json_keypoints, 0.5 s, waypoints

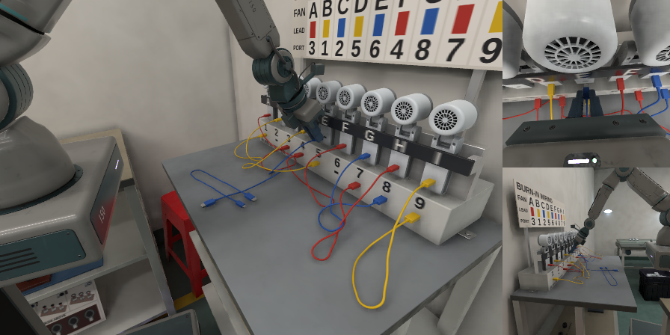R 661 81 924, 57 9 -82, 17 -99 0, 11. Camera 310 -468 1173, 26 85 -46, 94 -32 -7
{"arm": {"points": [593.6, 69.8, 1021.8, 658.8, 96.6, 923.5, 664.0, 65.7, 923.5]}}

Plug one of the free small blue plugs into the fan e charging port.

{"arm": {"points": [613.8, 72.7, 1020.5, 680.2, 94.2, 922.4, 683.5, 74.4, 922.3]}}
